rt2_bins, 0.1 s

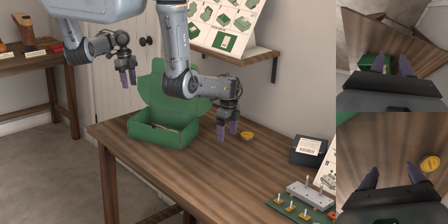R 387 -295 53, 0 0 -100, 99 -16 0, 78. L 422 206 158, -2 -17 -99, 99 -16 1, 40. Base. Camera -1021 -898 850, 77 48 -42, 53 -85 0

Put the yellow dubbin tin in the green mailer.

0 148 121 125 128 128 128 42 128 128 128 128 128 128 146 128 128 128
